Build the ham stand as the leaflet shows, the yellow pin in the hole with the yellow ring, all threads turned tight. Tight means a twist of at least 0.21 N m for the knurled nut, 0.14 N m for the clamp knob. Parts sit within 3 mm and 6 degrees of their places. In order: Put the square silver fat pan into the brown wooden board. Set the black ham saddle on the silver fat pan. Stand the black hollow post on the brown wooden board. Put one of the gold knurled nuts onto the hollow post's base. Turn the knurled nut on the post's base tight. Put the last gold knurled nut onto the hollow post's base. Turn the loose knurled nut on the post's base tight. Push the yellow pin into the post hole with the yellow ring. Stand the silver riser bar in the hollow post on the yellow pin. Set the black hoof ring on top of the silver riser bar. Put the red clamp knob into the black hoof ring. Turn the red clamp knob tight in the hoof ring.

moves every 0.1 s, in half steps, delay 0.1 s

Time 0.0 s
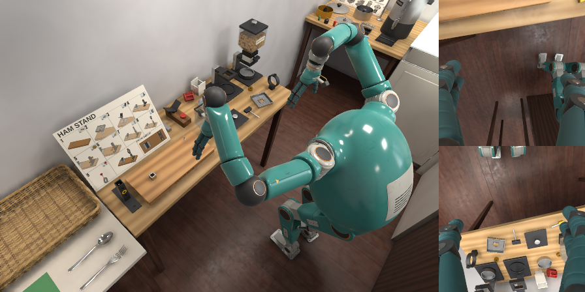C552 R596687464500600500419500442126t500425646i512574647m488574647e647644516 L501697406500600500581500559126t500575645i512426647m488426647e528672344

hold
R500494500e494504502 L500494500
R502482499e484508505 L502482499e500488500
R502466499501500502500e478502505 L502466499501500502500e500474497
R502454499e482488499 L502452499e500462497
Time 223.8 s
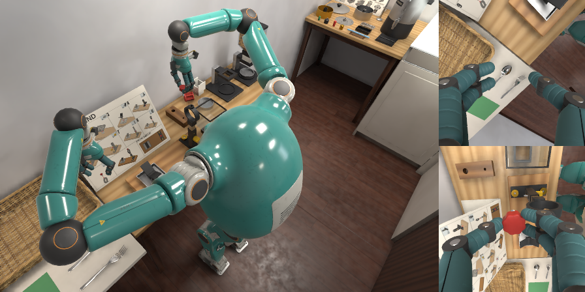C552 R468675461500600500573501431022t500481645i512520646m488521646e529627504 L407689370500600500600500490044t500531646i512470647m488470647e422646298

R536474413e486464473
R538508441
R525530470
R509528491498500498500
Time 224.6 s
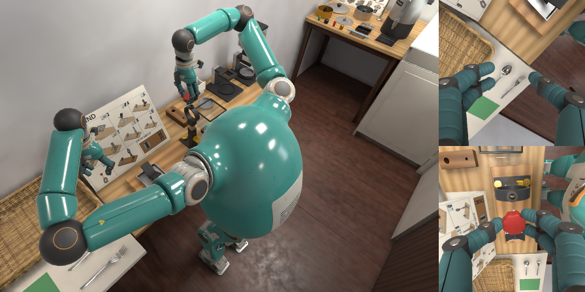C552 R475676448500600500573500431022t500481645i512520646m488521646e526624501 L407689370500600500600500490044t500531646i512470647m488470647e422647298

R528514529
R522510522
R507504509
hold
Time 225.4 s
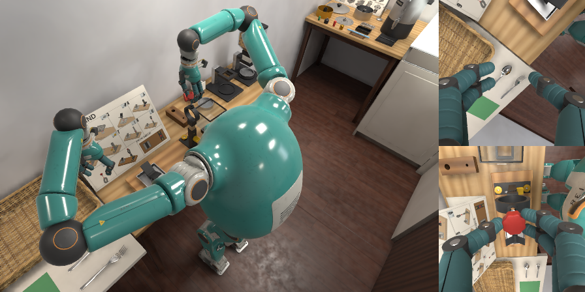C552 R479678452500600500573500431022t500481645i512520646m488521646e531626505 L407689370500600500600500490044t500531646i512470647m488470647e422647298

R498514500
R500510500
hold
hold
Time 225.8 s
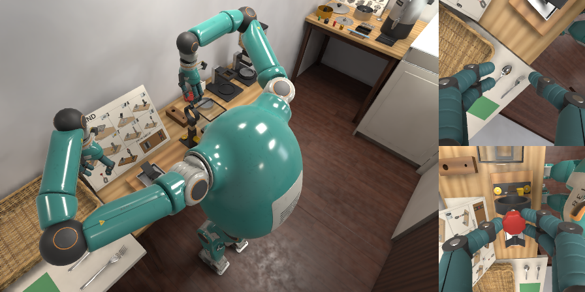C552 R479680452501600500573500431022t500481645i512520646m488521646e530627505 L407689370500600500600500490044t500531646i512470647m488470647e422647298

hold
R500510500
R500520500
R500522500
R500516500
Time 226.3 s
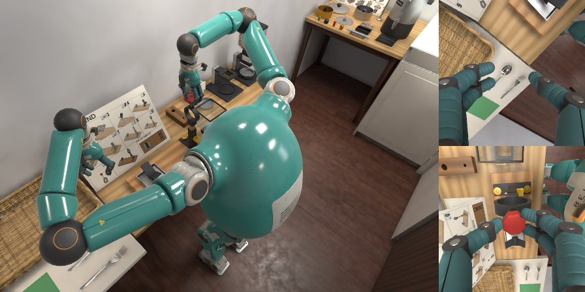C552 R479683452501600500573500431022t500481645i512520646m488521646e530628505 L407689370500600500600500490044t500531646i512470647m488470647e422647298

R500510500
Ri500483493
hold
hold
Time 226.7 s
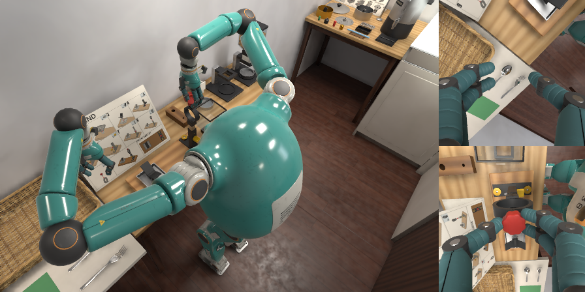C552 R479685452501600500573500431022t500481645i512520646m488521646e530629506 L407689370500600500600500490044t500531646i512470647m488470647e422647298

R500500502500546500500e510484497
R502500502498590500500
R502500502498608500500e517470491
R502500502500608500500
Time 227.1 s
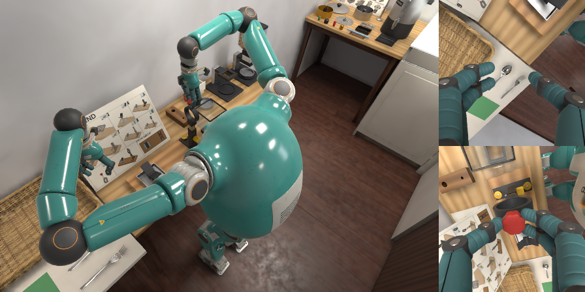C552 R479685452501600499547499412022t500481645i512519646m488520646e531627505 L407689370500600500600500490044t500531646i512470647m488470647e422646298

R504500500500608500500
R504500500500608500500e515470487
R504500500500610498500
R502500498498608498500e510470483
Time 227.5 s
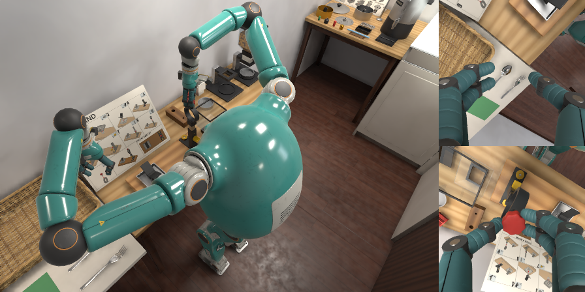C552 R479685452500600499468499405022t500481645i512519646m488520646e534620503 L407689370500600501600500490044t500531646i512470647m488470647e422647298

R502500498498608500500
R502500498500610500500
R502500498500608500500e510468481
R500500496500608500500
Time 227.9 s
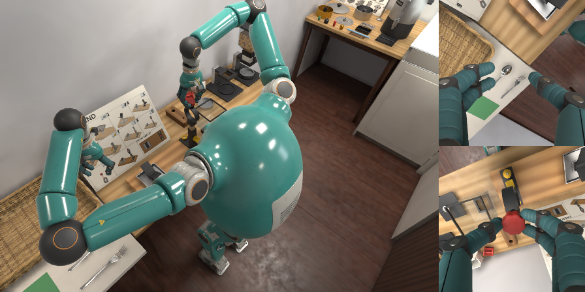C552 R480685451499600499405499468022t500481645i512519646m488520646e537612498 L407689370500600500600500490044t500531646i512470647m488470647e422646298

R500500496498608498500e508468477
R500500498498610498500
R500500498498610500500
R498500498500608500500e505468470
